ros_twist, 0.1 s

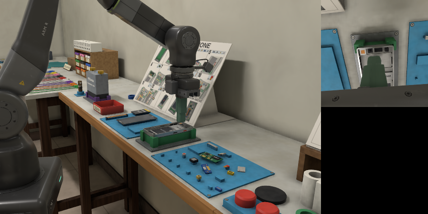R 525 76 59, 0 0 -100, 39 -92 0, 0. Camera 340 -779 333, 14 95 -27, 99 -14 0

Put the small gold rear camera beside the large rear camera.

twist: {linear: {x: -0.018, y: -0.243, z: 0.024}, angular: {x: 0.00, y: 0.00, z: 0.00}}
gripper: {position: 0.016}
